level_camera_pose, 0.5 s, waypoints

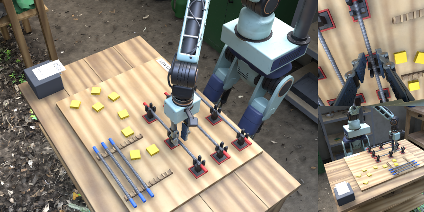R 72 953 739, 0 100 0, -82 0 -57, 26. Base. Camera 1893, 0 73 68, 100 0 0
R518738435500600500418500443026 B500500500

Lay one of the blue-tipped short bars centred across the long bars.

R496732429495600497418494443026
